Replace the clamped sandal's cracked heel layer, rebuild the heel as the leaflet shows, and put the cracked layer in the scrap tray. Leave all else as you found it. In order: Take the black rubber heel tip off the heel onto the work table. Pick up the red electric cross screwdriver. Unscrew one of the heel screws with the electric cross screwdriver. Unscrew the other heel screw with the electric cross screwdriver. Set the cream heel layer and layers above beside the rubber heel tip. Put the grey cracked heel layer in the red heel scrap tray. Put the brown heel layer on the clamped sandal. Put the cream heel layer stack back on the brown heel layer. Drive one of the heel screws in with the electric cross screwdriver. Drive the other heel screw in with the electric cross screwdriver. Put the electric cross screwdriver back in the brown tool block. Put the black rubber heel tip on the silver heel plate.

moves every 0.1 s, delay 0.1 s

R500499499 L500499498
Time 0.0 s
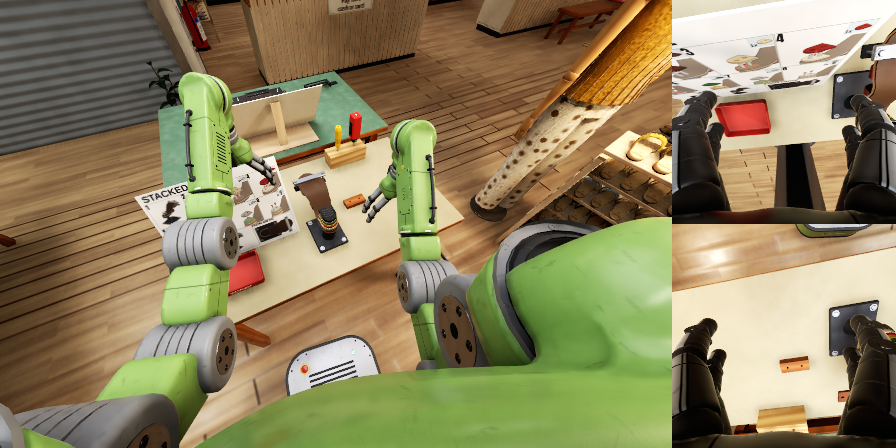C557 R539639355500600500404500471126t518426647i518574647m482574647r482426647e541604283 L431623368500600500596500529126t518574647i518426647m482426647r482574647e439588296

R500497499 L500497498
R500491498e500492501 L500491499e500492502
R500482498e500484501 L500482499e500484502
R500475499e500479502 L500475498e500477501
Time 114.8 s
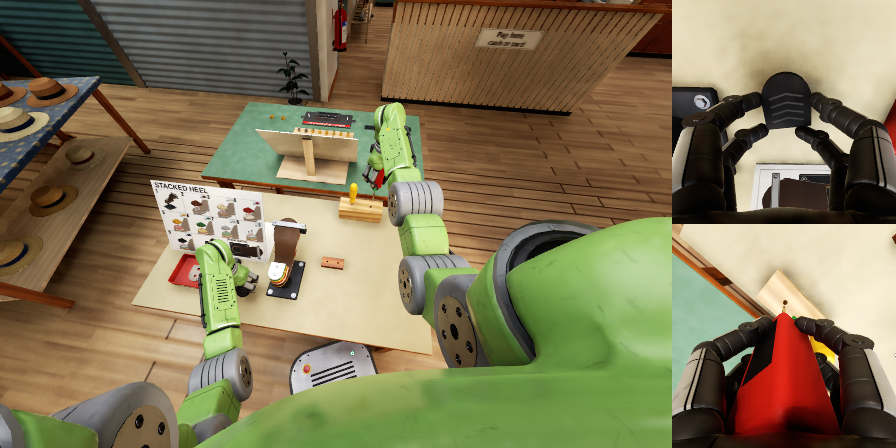C557 R536656402500600500419500441020t520482645i518518645m482517645r482482645e539594324 L413705316500600500401500515044t519531647i518472646m482476646r482520645e441636244

L500508499
L500511499t499484495i501515496m501508497r501501500
L500512499i501515496m501508498r501501500
L500509499t499492498i501508498m501504499r501500500
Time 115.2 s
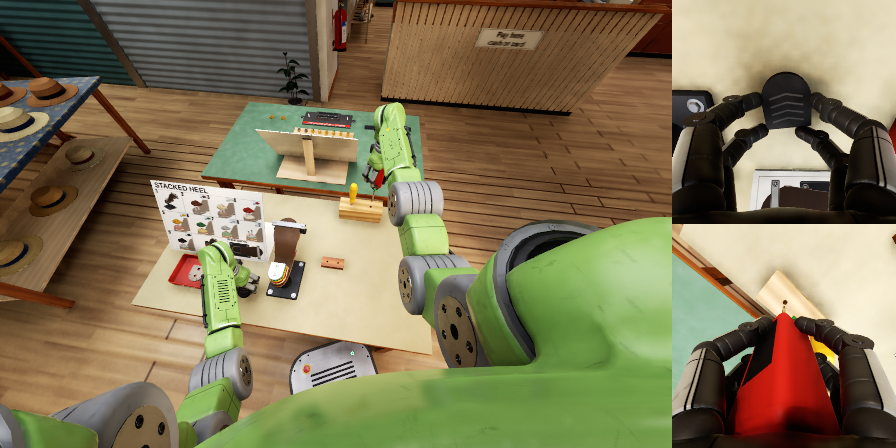C557 R536656402500600500419500441020t520482645i518518645m482517645r482482645e539594324 L413708316500600500401500515043t519531647i518472646m482476646r482520645e441636245

L500504498t500500501i500501500m500500501
Lt500501500i500499500m500499500r500501500
Lt500501500i500498500m500499500r500502500
Lt500502500i500498500m500498500r500503501
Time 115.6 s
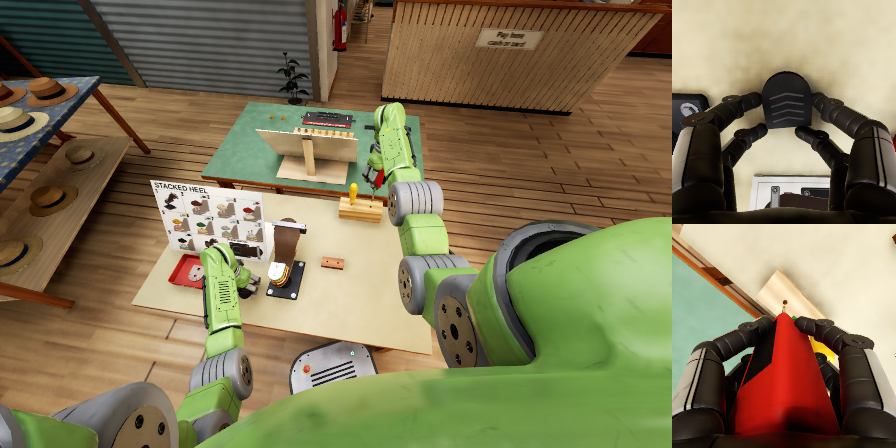C557 R536656402500600500419500441020t520482645i518518645m482517645r482482645e539594324 L413710316500600500401500515047t519534647i518470646m482475646r482520645e441637245

Lt500502500i500497500m500497500r500504501
Lt500508500i500492500m500489500r500517501
Lt499511499i500491500m500487500r500518500
Rt499521491r500532484 Lt499510499r500514500
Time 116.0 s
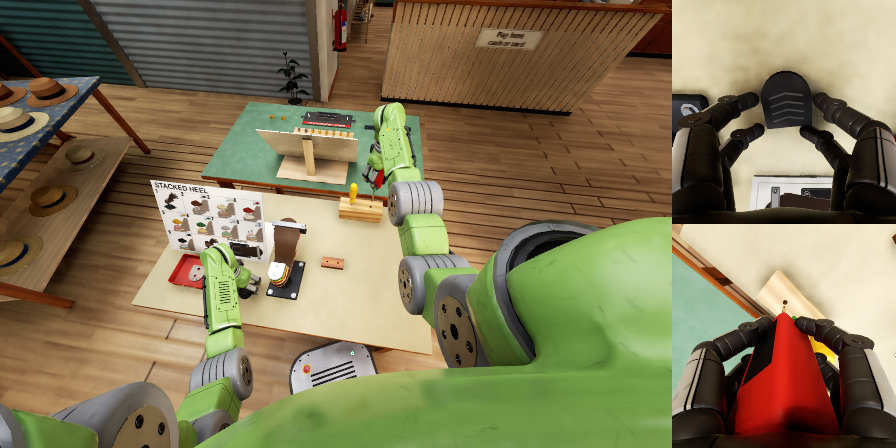C557 R536656402500600500419500441020t520482645i518518645m482517645r482482645e539594324 L413710316500600500401500515057t519538647i518466646m482469646r482529646e441637245

Lt499502499r500507500
Lt500496500m500497500
hold
hold
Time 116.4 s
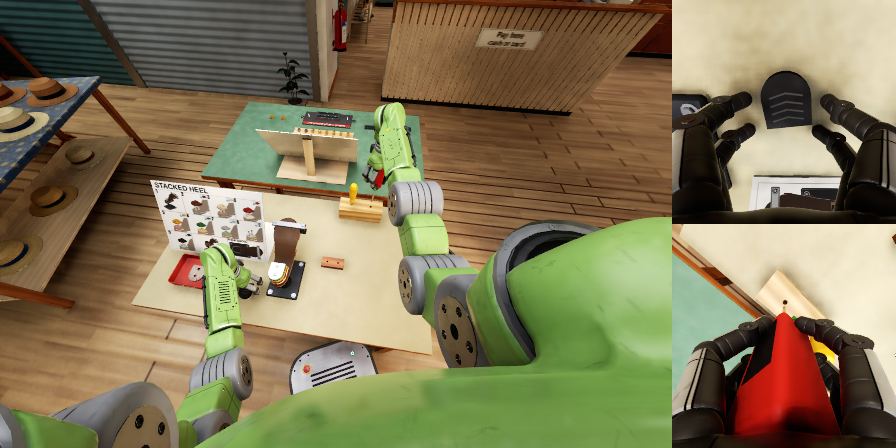C557 R536656402500600500419500441020t520482645i518518645m482517645r482482645e539594324 L413710316500600500401500515065t518542646i518461646m482461646r482540646e441637245

hold
hold
L499500499500498500500
L499500498500496500500
L498500497500495500500
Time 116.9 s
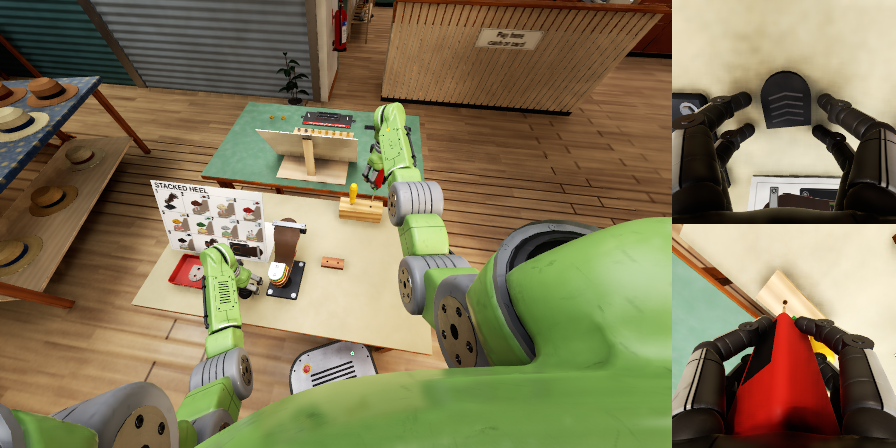C557 R536656402500600500419500441020t520482645i518518645m482517645r482482645e539594324 L413710316500600500401500513064t519540647i518460646m482460646r482540646e441637245

L498501497500495500500
L498501497500495500500
L499501497500495500500m500500501r500501501
L499502497500496500500i500500501
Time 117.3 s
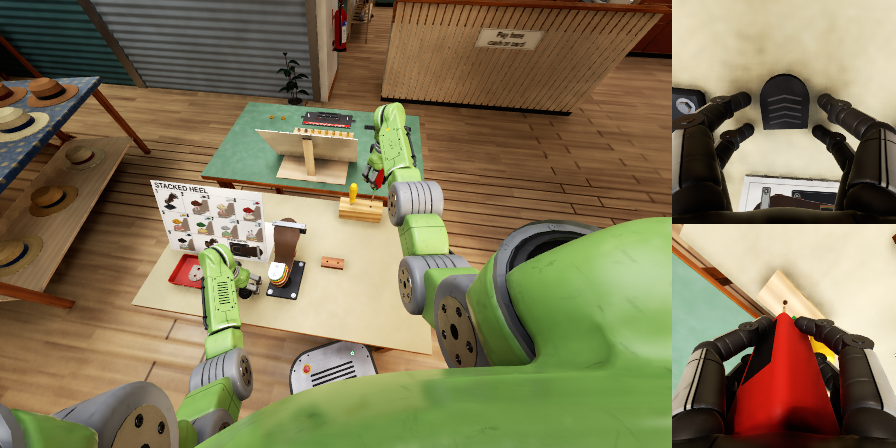C557 R536656402500600500419500441020t520482645i518518645m482517645r482482645e539594324 L412710316500600500400500505064t519540647i518460646m482460646r482540646e441637245

L499502497500496500500
L499502497
hold
Lt500497500i500503500m500503500r500498500
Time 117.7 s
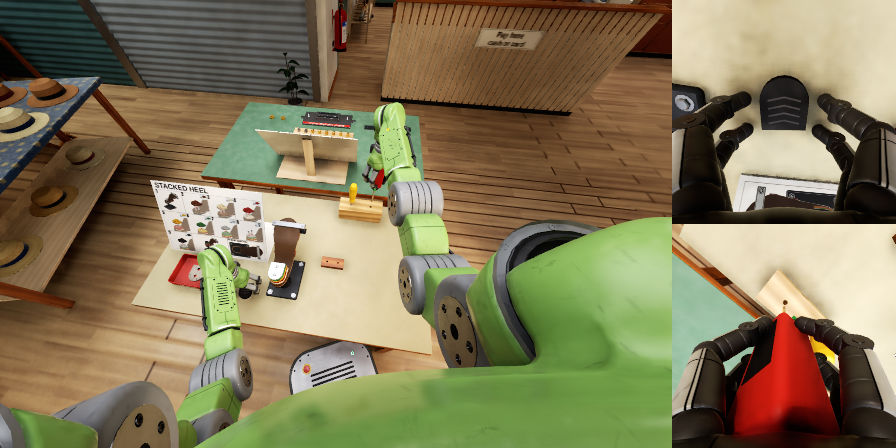C557 R536656402500600500419500441020t520482645i518518645m482517645r482482645e539594324 L411710315500600500400500501064t519540647i518460647m482458647r482539647e441637244

Lt500492500i500508500m500509500r500492500
Lt500488500i500512500m500512500r500488500
Lt500489500i500512500m500512500r500488500
Lt500495500i500505500m500510500r500495500
Lt499500500i500501500m500506500r500495500
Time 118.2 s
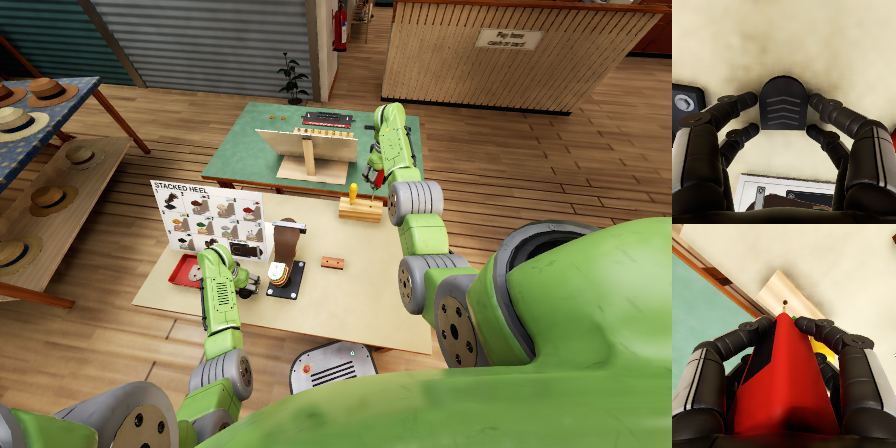C557 R536656402500600500419500441020t520482645i518518645m482517645r482482645e539594324 L411710315500600500400500501046t519530647i518467647m482467647r482531647e441637244

Lt500496499i500507499m500506499r500494499
Lt500490498i500513497m500512497r500487497
Lt500486496i500519495m500518495r500482495
hold
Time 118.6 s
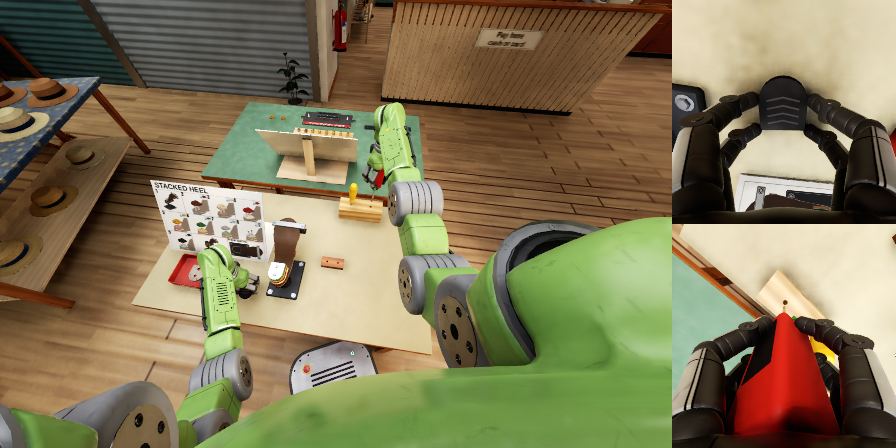C557 R536656402500600500419500441020t520482645i518518645m482517645r482482645e539594324 L411710315500600500400500501044t518529647i518468647m482468647r482530647e441637244

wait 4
L500501498
L500496498
L500490498
L500485499
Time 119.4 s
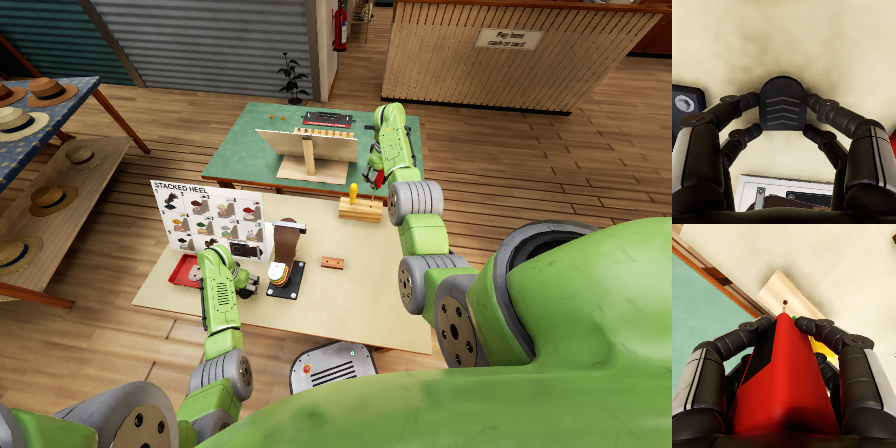C557 R536656402500600500419500441020t520482645i518518645m482517645r482482645e539594324 L412710315500600500400500501043t518528646i518469646m482469646r482529646e441637244

L500486499
L500491499
hold
hold
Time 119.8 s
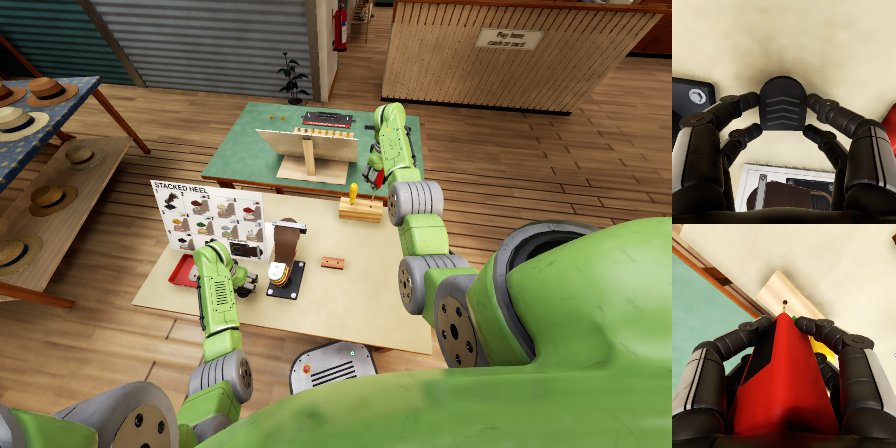C557 R536656402500600500419500441020t520482645i518518645m482517645r482482645e539594324 L412705315500600500400500501043t518528646i518469646m482469646r482529646e441636243

hold
L500489499
L501476499
L503463499500501500500
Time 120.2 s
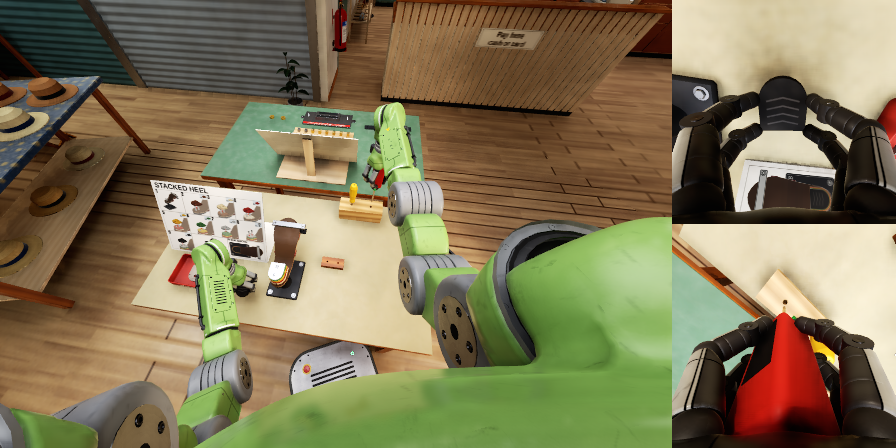C557 R536656402500600500419500441020t520482645i518518645m482517645r482482645e539594324 L412702315500600500400500501043t518528646i518469646m482469646r482529646e441636243

L507454499500503500500
L514450501500504500500
R500499498 L521451503499504500500
R499505498 L528454504499504499500
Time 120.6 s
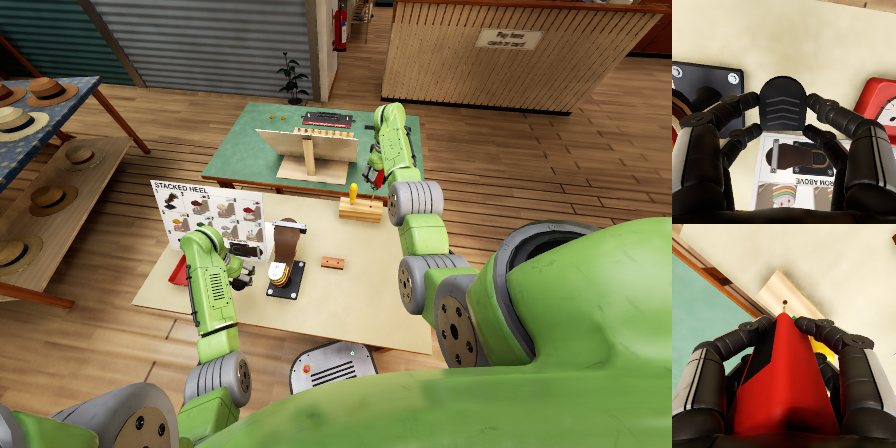C557 R536656402500600500419500441020t520482645i518518645m482517645r482482645e539594324 L416682316499600501400499505043t518528646i518469646m482469646r482529646e442632243

R498512498 L534459505499504499500
R498515498 L542469506499504500500
R499514498 L548480507499504500500
R500513498 L550489507500504499500
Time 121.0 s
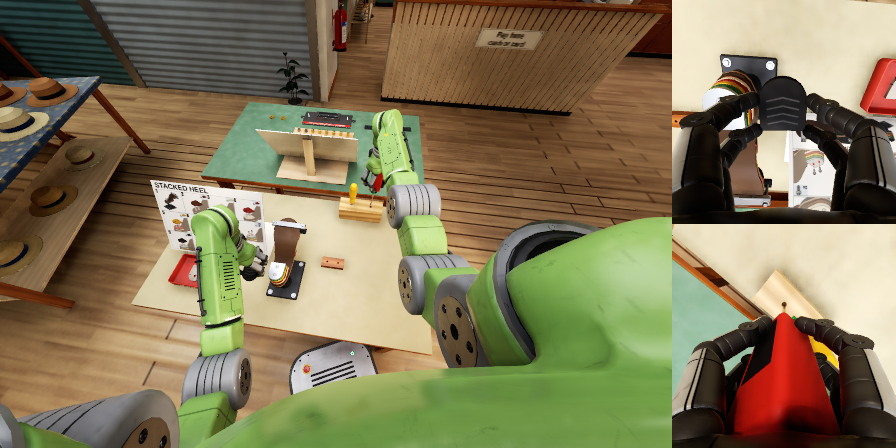C557 R535662402500600500419500441020t520482645i518518645m482517645r482482645e539596324 L432667318499600500401499511043t518528646i518469646m482469646r482529646e444626244

R500510498 L546496506500503499500
R500504498 L529507503500502499500
L512514501
L502511499
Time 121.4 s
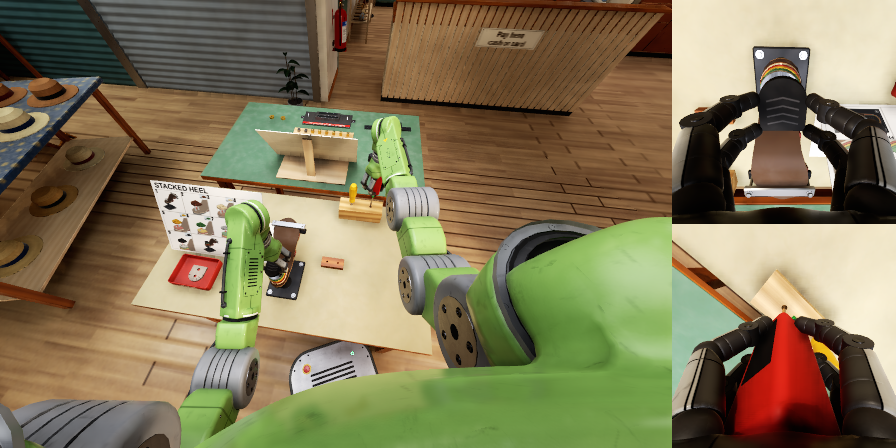C557 R535666401500600500419500441020t520482645i518518645m482517645r482482645e538598324 L447667321499600500401499515043t518528646i518469646m482469646r482529646e447626246

hold
L499500498
hold
R500499499 L500500499
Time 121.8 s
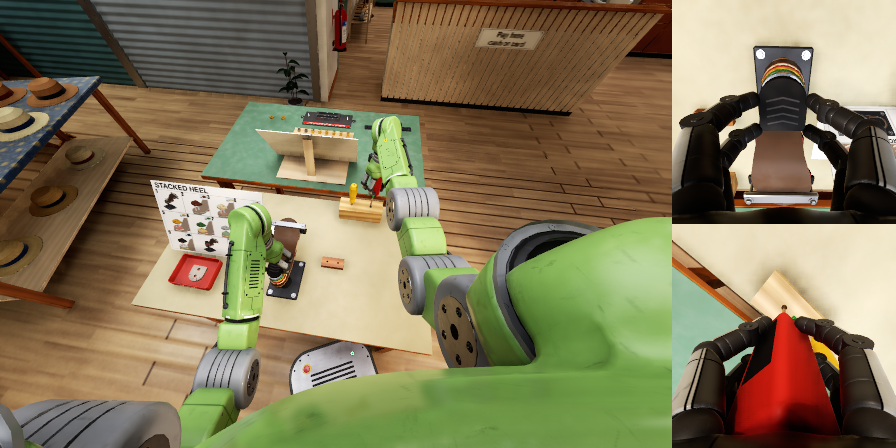C557 R535666401500600500419500441020t520482645i518518645m482517645r482482645e539598324 L448669321500600500401500515043t518528646i518469646m482469646r482529646e447628246

R500506499 L500503499500501500500
R499514498 L500506499
R499519498 L499507498
R499520498 L499506498
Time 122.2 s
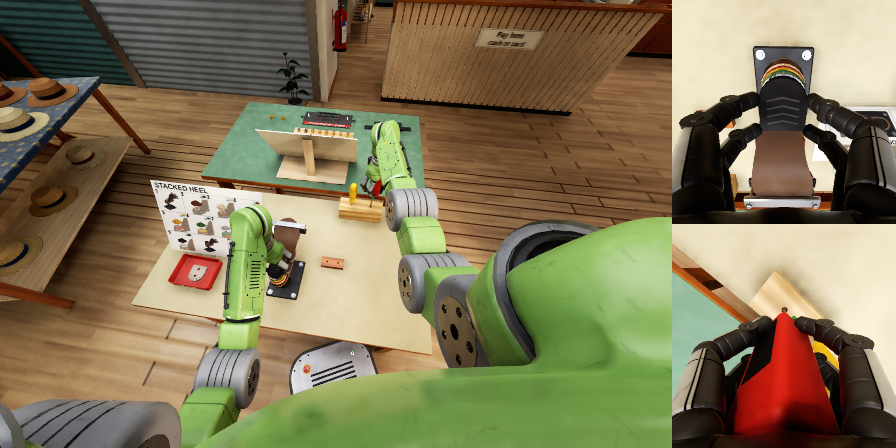C557 R535672402500600500419500441020t520482645i518518645m482517645r482482645e539600325 L448671321500600500401500516043t518528646i518469646m482469646r482529646e447629246

R500519498 L499505498
R500517499t499516493i500474488m500476488r500525489
R499510499t500506498i500491497m500491497r500509497 L500501499
Rt500499500i500501500m500501500r500499500 L500498499
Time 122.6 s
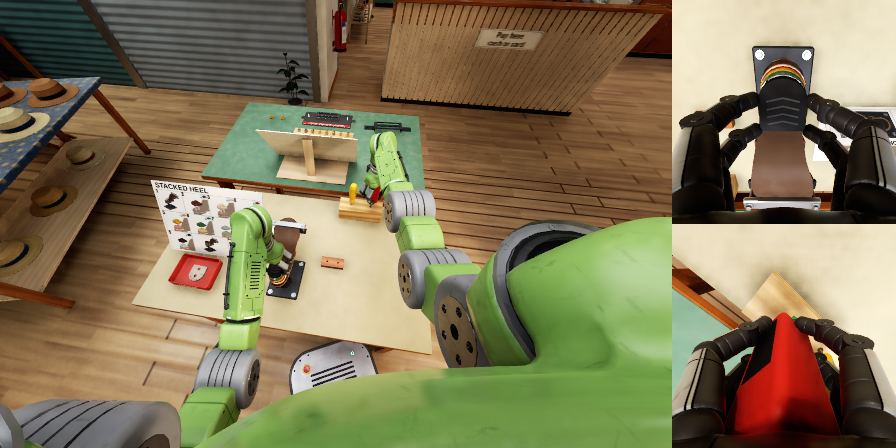C557 R535680402500600500419500441020t520482645i518518645m482517645r482482645e538602326 L448672322500600500401500516043t518528646i518469646m482469646r482529646e447629247

Rt500499500i500501500m500501500 L500498498
Rt500498500i500501500m500501500r500499500
Rt500498500i500502500m500502500r500499500 L500498499
Rt499494500i500506500m500506500r500494500
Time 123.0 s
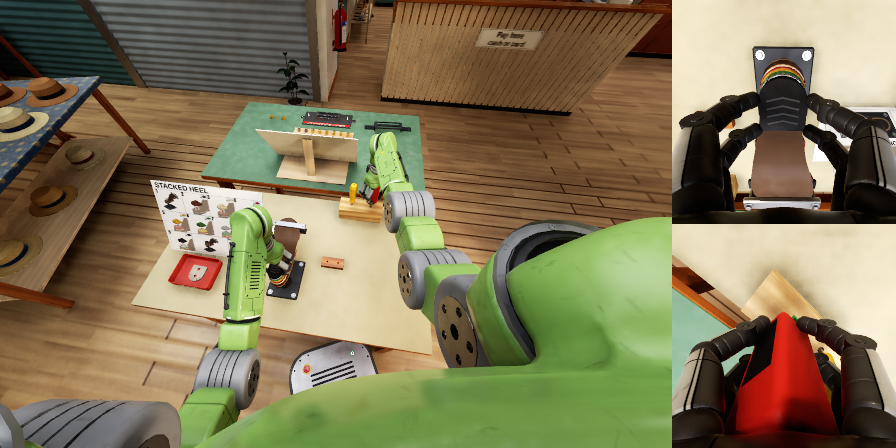C557 R535679402500600500419500441025t520479646i518520646m482519646r482479646e539603325 L448671321500600500401500516043t518528646i518469646m482469646r482529646e447629246

Rt499486500i500514500m500515500r500487500
Rt498480500i500520500m500520500r500479500
R500499499t499485501i500516501m500516501r500484501
Rt499493501i500509501
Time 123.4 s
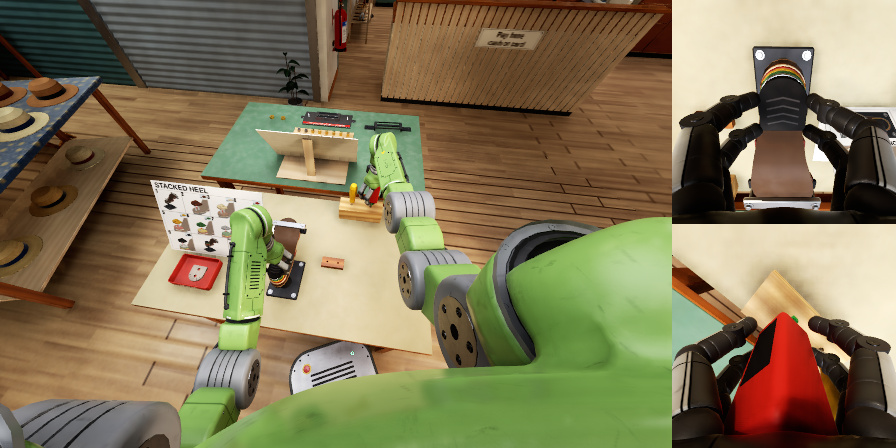C557 R535680402500600500419500441056t519463646i518535646m482534646r482465646e539603325 L448671321500600500401500516043t518528646i518469646m482469646r482529646e447629246

Rr500498500
R500496498 Lt500492498i500511498m500511498r500489498
R500488498 Lt500498500i500503500m500503500r500497500
R500479498 Lt500501500i500499500m500499500r500501500
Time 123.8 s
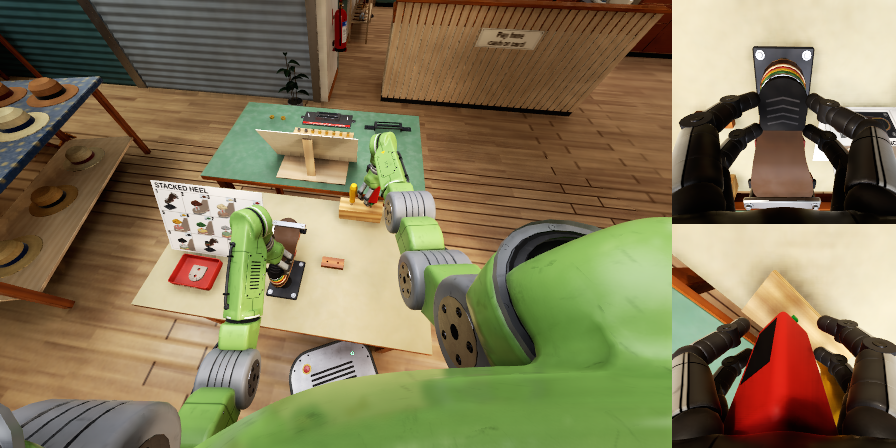C557 R535679401500600500419500441065t518460647i518541647m482540647r482460646e539603325 L448671321500600500401500516044t518528646i518469646m482469646r482529647e447629246

R500470498 Lt500501500i500499500m500499500r500501500
R500464499 L500497498t500502500i500498500m500498500r500502500
R500462499 L500490498t500502500i500498500m500498500r500502500
R500461499t500496500i500503500m500504500r500496500 L498481498t500503500i500497500m500497500r500503500
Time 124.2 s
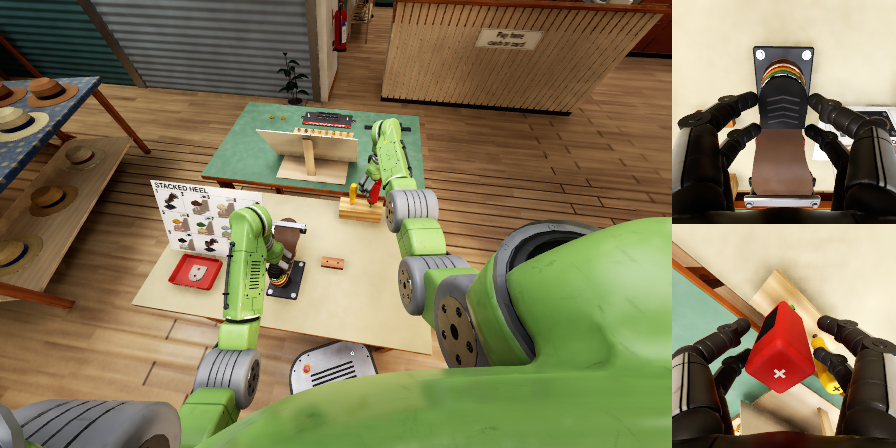C557 R535666402500600501419500441065t518460647i518541647m482540647r482460646e539600324 L448670321500600500401500516048t518531647i518467647m482467647r482531647e447628246

R500460498t500492500i500507500m500508500r500492500 L492472499t500509500i500492500m500492500r500509500
R499459498 L483471498t500514500i500487500m500487500r500514500
R499458498 L469482497t500514500i500487500m500488500r500514500
R499459499 L458493496i500492500
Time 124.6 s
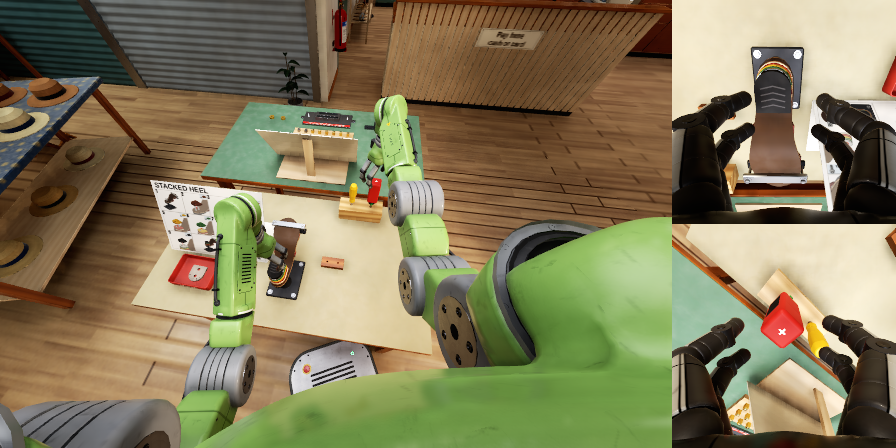C557 R535649402500600501419500441078t518453647i518547647m482547647r482453646e539593324 L443659321500600501401500516068t518542647i518458647m482458647r482541647e446623247

R499467499 L453499496
R499478499 L454500496
R500490499 L457500497
L462500497
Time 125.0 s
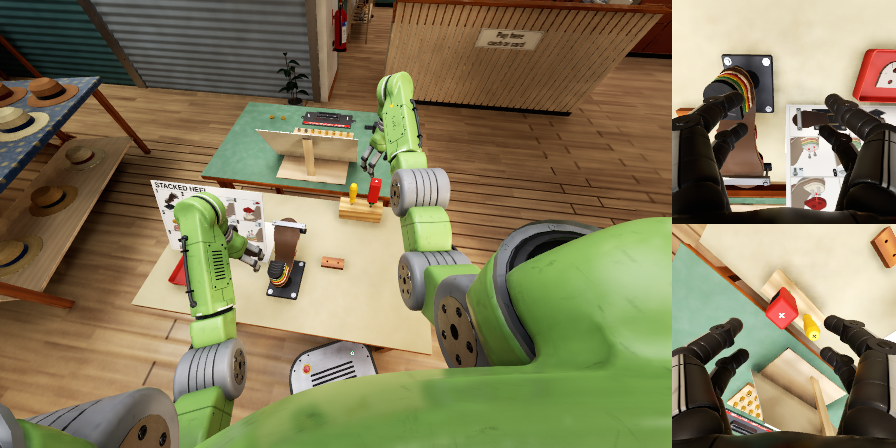C557 R535637402500600501419500441080t518452647i518547647m482548647r482452646e539585325 L424659320501600500401501516079t518548647i518452647m482453647r482548647e443620248

L472500497
R500499498 L482499497
L492499498
hold
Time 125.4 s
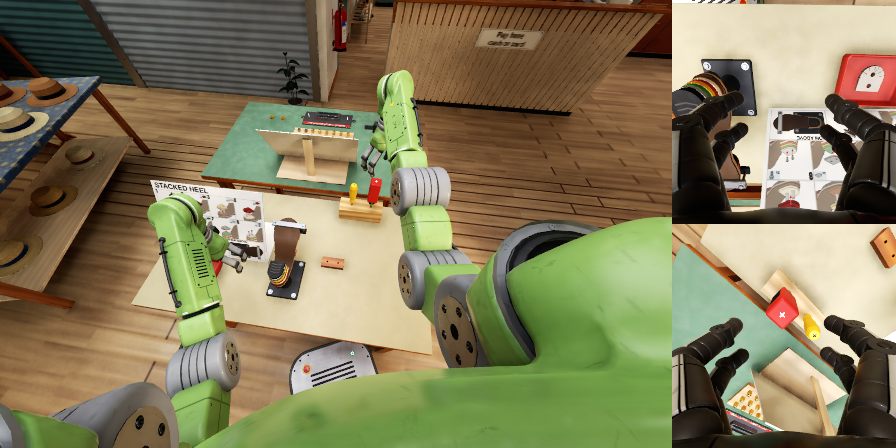C557 R535637402500600500419500441080t518452647i518547647m482548647r482452646e539584325 L413659319500600500401500516079t518548647i518452647m482453647r482548647e439620250

hold
hold
hold
hold
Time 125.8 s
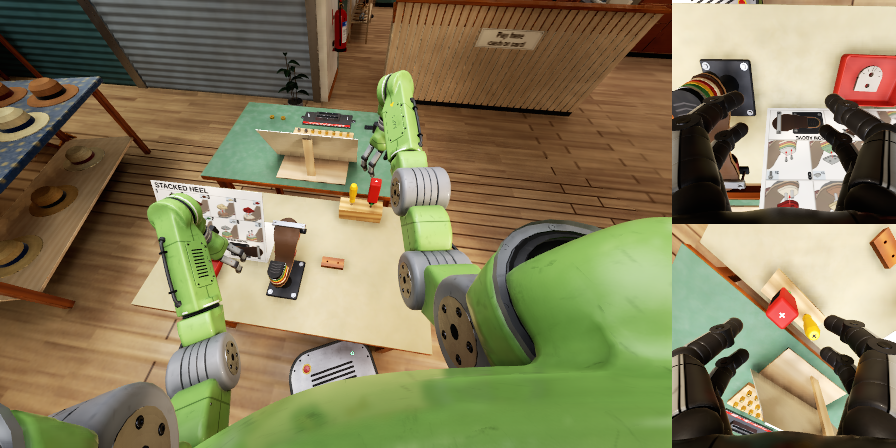C557 R535637402500600500419500441080t518452647i518547647m482548647r482452646e539584325 L413659319500600500401500516079t518548647i518452647m482453647r482548647e439620250

hold
hold
hold
hold
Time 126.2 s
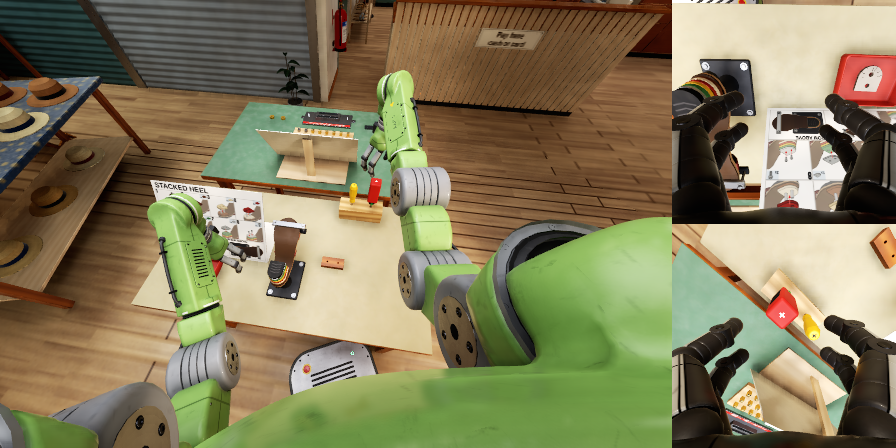C557 R535637402500600500419500441080t518452647i518547647m482548647r482452646e539584325 L413659319500600500401500516079t518548647i518452647m482453647r482548647e439620250

hold
hold
hold
hold
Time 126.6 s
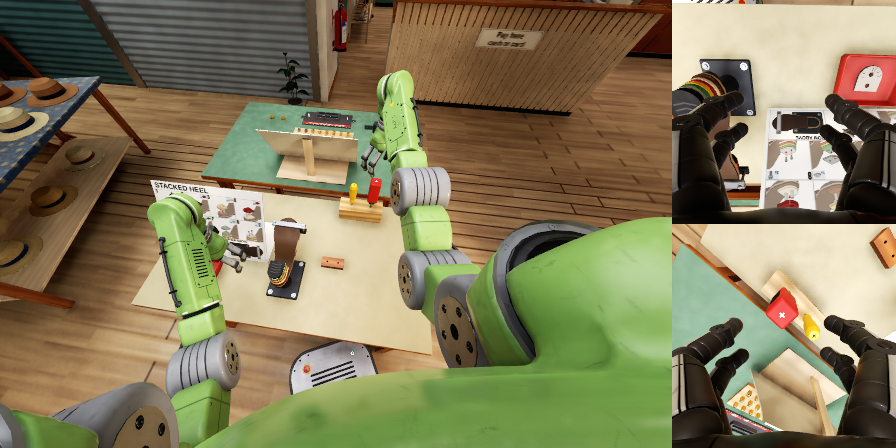C557 R535637402500600500419500441080t518452647i518547647m482548647r482452646e539584325 L413659319500600500401500516079t518548647i518452647m482453647r482548647e439620250

done
